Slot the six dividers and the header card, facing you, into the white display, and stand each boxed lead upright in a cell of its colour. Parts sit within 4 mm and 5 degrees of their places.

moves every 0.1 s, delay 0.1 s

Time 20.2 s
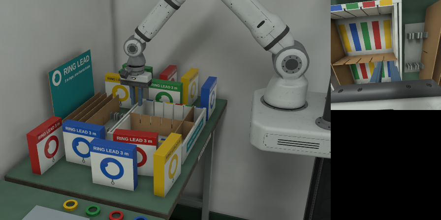C526 R469669607501600500406501533018e533547595

R488501504
hold
hold
hold
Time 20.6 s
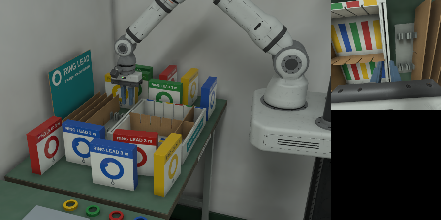C526 R464670609501600500406501533018e531549595

hold
B503500500
B510500500
B520500500
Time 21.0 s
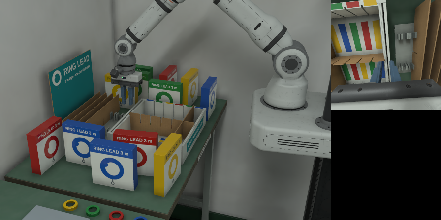C526 R463670609500600501406500533018e529549596

B530500500
B536500501
B538500501
B536500501
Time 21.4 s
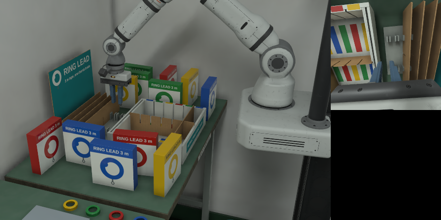C526 R451670612501600501406500533018e520549598

B530500501
B521500501
hold
hold
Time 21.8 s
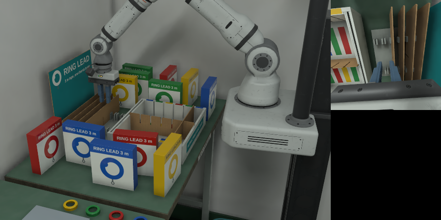C526 R441670614501600501406501533018e508549600

hold
hold
hold
hold
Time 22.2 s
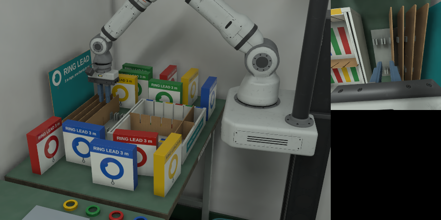C526 R441670614501600501406500533018e508549600

R500500500 B500500500
R495503499
R489508499
R486516502
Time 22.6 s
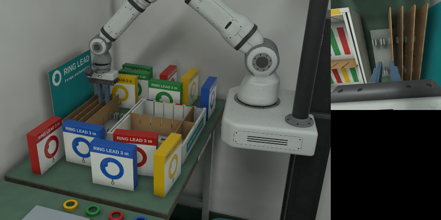C526 R439671614501600501406500533018e506551601

R486524506
R491529506
R496529504
R500522501
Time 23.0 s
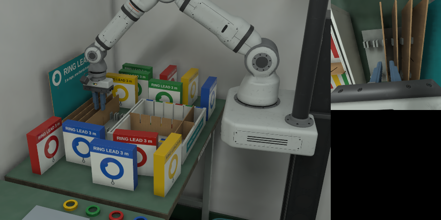C526 R435682616501600500406501533018e500559602

R500514500
R500506500
hold
hold
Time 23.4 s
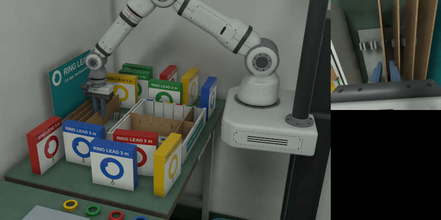C526 R435686616501600501406500533018e499562603

R500500500500500500482
R500500500
hold
hold
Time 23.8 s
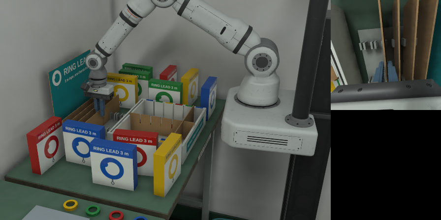C526 R435686616501600501406500533005e499562603

hold
hold
R500493500
R500484500
R500469500
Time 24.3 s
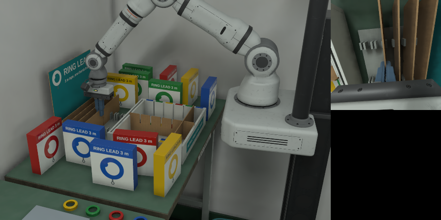C526 R435685616501600501406500533002e499561603

R502459499
R510456497
R521460493
R537469489
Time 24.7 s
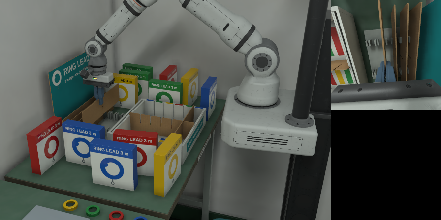C526 R437669615500600501406500533002e508549601

R551479484501500499500
R561489482
R564494481
R565499481
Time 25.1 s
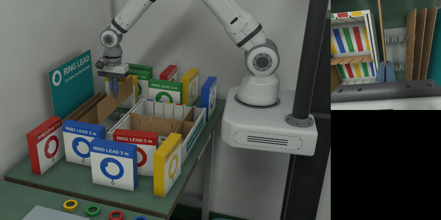C526 R458661608501600502406500533002e522535596

R565503481501500499500
R565505481
R564506481
R563506482
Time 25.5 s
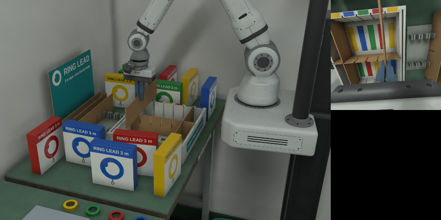C526 R483663599501600503406500533002e535526591

R558506483501500499500
R544505487
R528503491
R513502496
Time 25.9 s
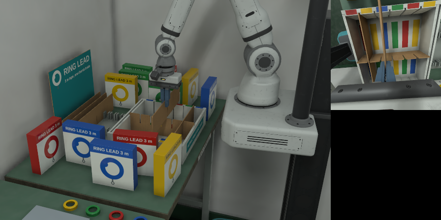C526 R504665592501600504406500533002e542522588

hold
hold
hold
R500501501
R499503501
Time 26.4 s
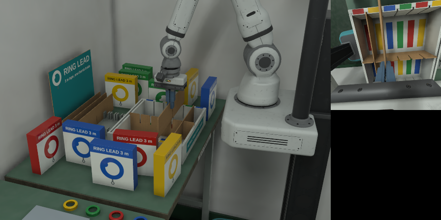C526 R506665591502600504406501533002e543522587

R499505501
R499505500
R500505500
R500505500
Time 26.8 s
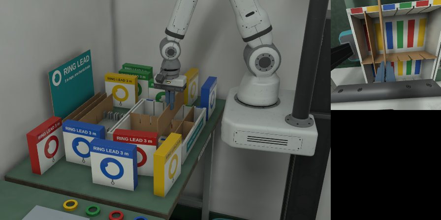C526 R505667591502600504406501533002e540523588

R500506500
R500506500
R500506500
R500505500
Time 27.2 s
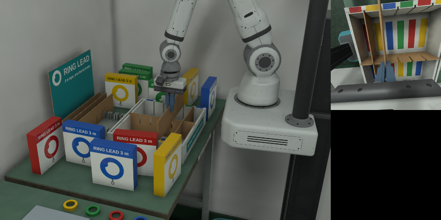C526 R505669591502600504406501533002e537525588

R500505500
R500505500
R500504500
R500502500
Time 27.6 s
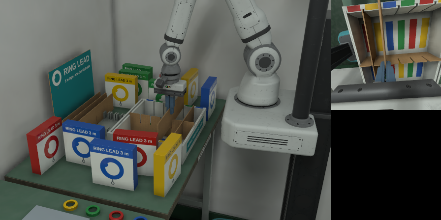C526 R505671591502600504406501533002e536526588

hold
hold
R500505501499500501500
R500512501
R500520501498500501500
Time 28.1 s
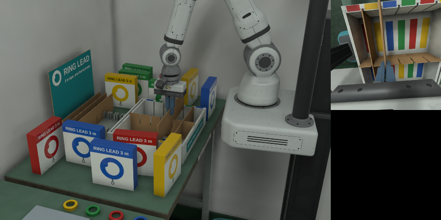C526 R506672591501600503406500533002e535526588

R500526501
R500526501499500500500
R500521500
R500514499
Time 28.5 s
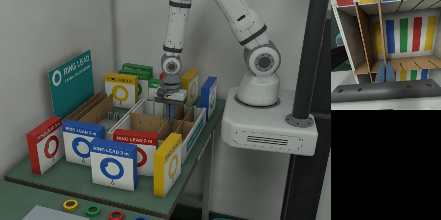C526 R506683591501600501406500533002e523534590

R500509499500500500516
R500505500
hold
hold
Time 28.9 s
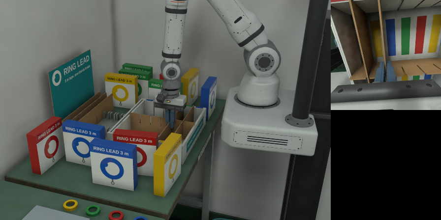C526 R506686591501600501406500533013e520536590

hold
hold
R500493500
R500486500
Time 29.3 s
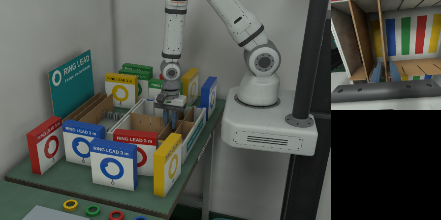C526 R506686591501600501406501533018e520536590

R501473500
R499465500
R490464503
R478470506
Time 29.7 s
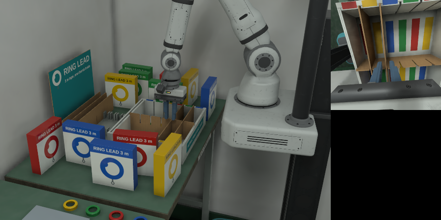C526 R505675591501600501406500533018e530529589

R461481511
R446491515
R438498518
R435500519
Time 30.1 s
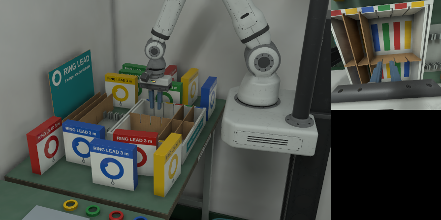C526 R485668598501600501406501533018e530529592

R435500519
R435500519500500501500
R435500519
R436501519
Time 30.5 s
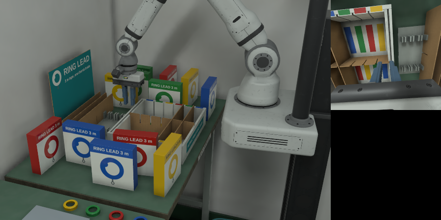C526 R463668606501600501406501533018e521536596

R438502518
R442503517
R455503513
R470503509
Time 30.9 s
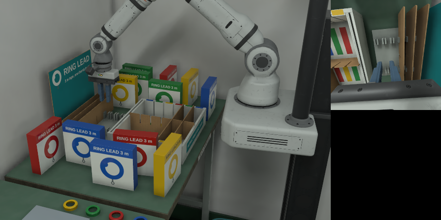C526 R437669615501600501406501533018e506551601

R486501504
hold
hold
hold
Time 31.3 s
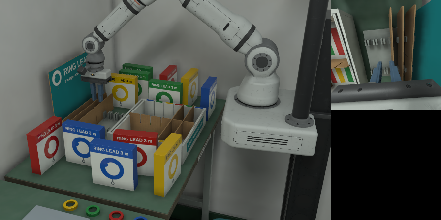C526 R433670616501600501406500533018e504554602

hold
R495504499
R489509499
R485518502499500500500
R486524506
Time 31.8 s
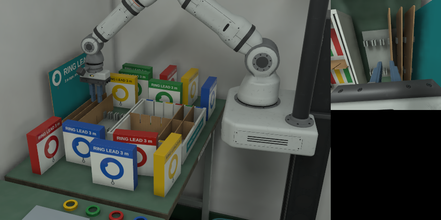C526 R432671616500600501406500533018e503556602

R492528506
R497528503
R500522501
R500515501
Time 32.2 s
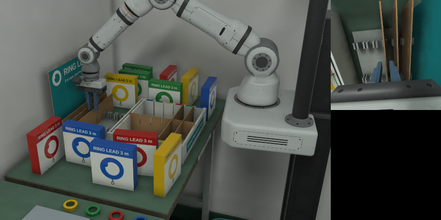C526 R428682618501600500406501533018e497564604

hold
R500502500
hold
R500500500500500500482
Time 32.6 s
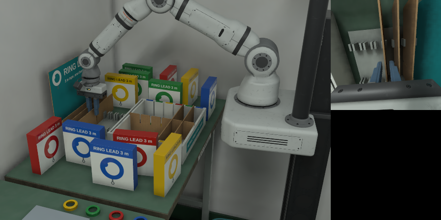C526 R428686618500600500406500533018e496567604

hold
hold
hold
hold
hold
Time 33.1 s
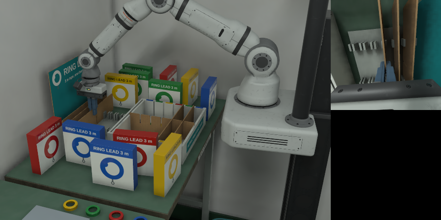C526 R428686618500600500406500533002e496567604

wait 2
R501493500
R501484500
R500470500
R502460499
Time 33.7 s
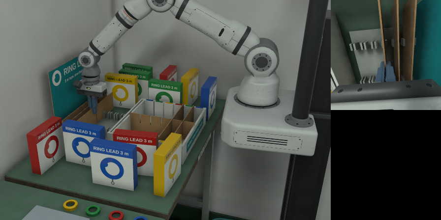C526 R428682618500600500406500533002e498563604

R510457497
R522462493
R539473488501500499500
R553483483
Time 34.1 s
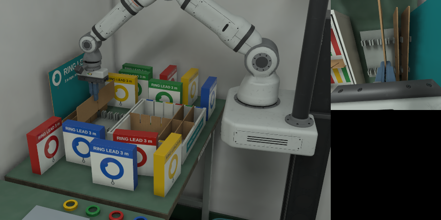C526 R433666616500600500406500533002e507550601

R563491480501500499500
R566496480
R565501481501500499500
R559504482
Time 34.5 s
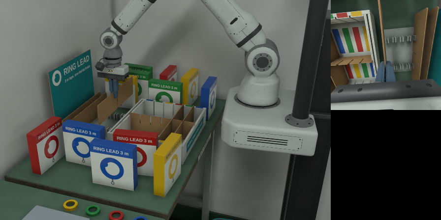C526 R454663608500600502406500533002e518538597

R545505486
R529505491
R513503496
R504501499
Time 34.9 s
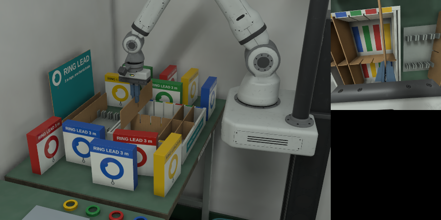C526 R474665601501600502406500533002e527531593

hold
hold
hold
R500501500
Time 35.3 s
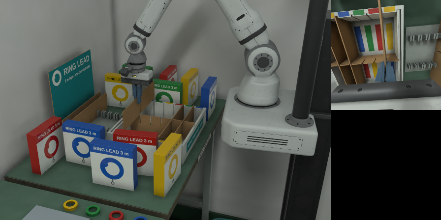C526 R474665601501600502406501533002e527531593

R500503501
R500504502
R500505501
R500505500501500500500
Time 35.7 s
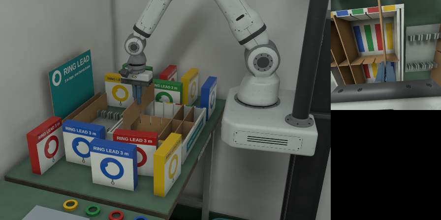C526 R474667602501600502406501533002e526532594

R500505500
R500505500
R500505500
R500505499
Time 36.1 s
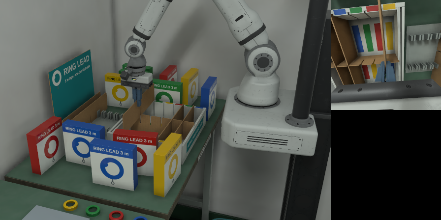C526 R474669602502600503406500533002e524533594

R500505499
R500505500
R501505500
R500504500
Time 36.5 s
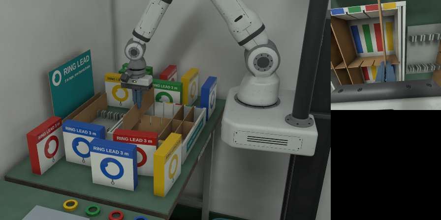C526 R474671602502600503406500533002e523534594

hold
R500500500
hold
hold
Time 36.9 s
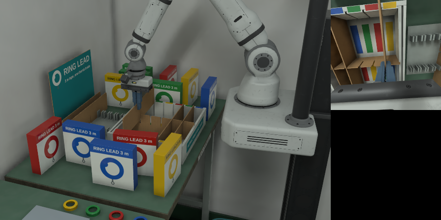C526 R474671602502600503406500533002e522535594

hold
R500505500499500500500
R500512501498500501500
R500521501
R500527501499500500500
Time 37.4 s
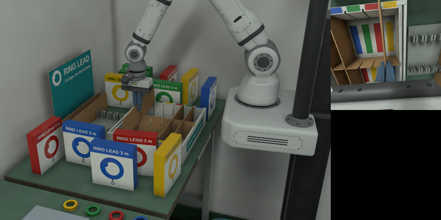C526 R474674602501600501406500533002e519537595

R500526500499500500500
R500522500
R501515500
R500510500500500500516
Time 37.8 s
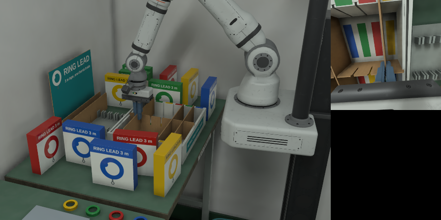C526 R474684602501600500406500533002e513543596

hold
R500501500
hold
hold
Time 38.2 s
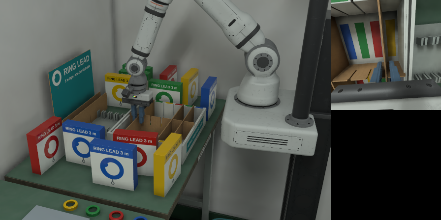C526 R474686602501600500406500533018e512543596

hold
R501495500
R500488500
R500477500
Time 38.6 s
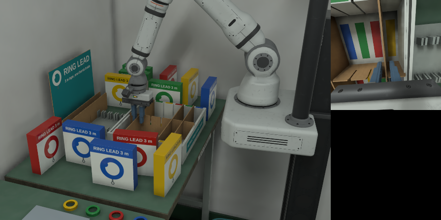C526 R474685602501600500406501533018e514542596

R498469501500500500512
R490464504500500501500
R479463508
R466462512501500502500
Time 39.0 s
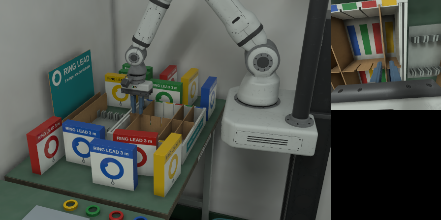C526 R472673603500600500406500533023e521535595

R457462516501500503500
R452462518501500504500
R451463519501500504500
R451463519501500504500
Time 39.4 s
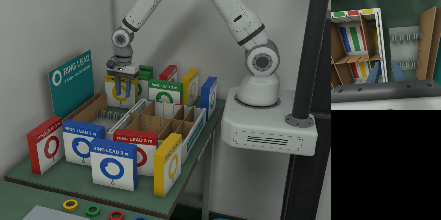C526 R455657610496600502406495533030e523535597

R451462518501500504500
R451462518501500503500
R451463519501500503500
R452464518501500504500
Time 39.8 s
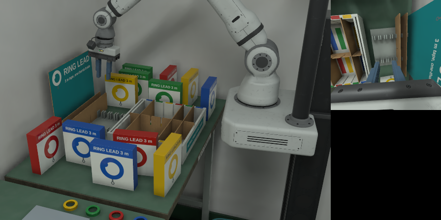C526 R436642619491600503406491533030e518539600

R456466517501500504500
R466474512501500503500
R477483508501500502500
R489492504
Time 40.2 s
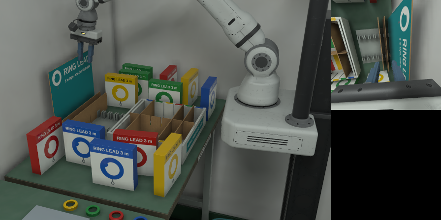C526 R421631625488599504406487533030e514543602

hold
hold
hold
R496497501
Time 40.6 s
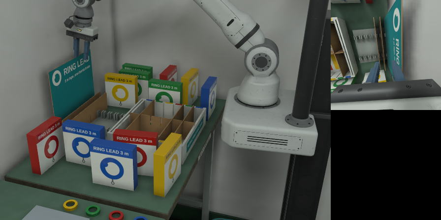C526 R418629626487599505407486533030e512545603

R490494503
R482491505
R477491507
R480499506
